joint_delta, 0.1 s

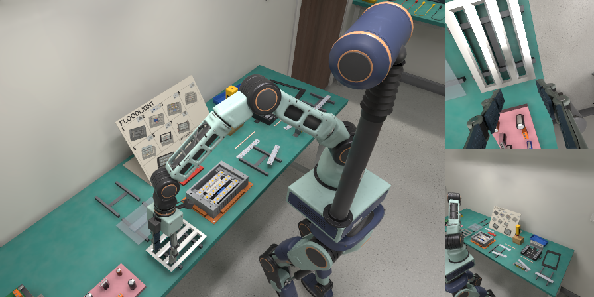R joints -56 48 20 84 -12 42 -24, 224 586 96, -5 18 -98, -98 -18 1, 61. Torso joints 368. Base. Camera -361 816 1112, 56 -46 -69, -64 -77 -1

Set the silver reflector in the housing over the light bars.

R501507478500483546498500 B500500500
